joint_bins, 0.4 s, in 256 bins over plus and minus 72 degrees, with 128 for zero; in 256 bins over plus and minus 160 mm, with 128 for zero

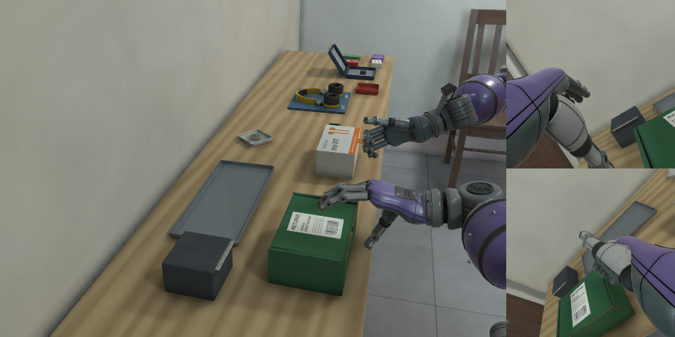R joints 56 74 -46 139 6 -31 156, 476 -115 211, 34 91 -21, 89 -39 -23, 0, tips 65 96 80, 23 80 105, 4 84 112, -13 79 106. L joints 90 65 -83 140 -17 -77 91, 524 182 196, 69 2 -72, -72 -2 -69, 96, tips 15 12 123, 21 -106 124, 4 -107 125, -13 -107 122. Torso joints 353. Base. Camera 482 992 720, 23 -86 -46, -97 -26 -1

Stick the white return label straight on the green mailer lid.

128 129 128 129 128 128 129 0 128 128 128 128 128 128 128 128 128 128 128 128 127 129 128 128 126 129 129 255 128 128 128 128 128 128 128 128 128 128 128 128 128 128 128 128
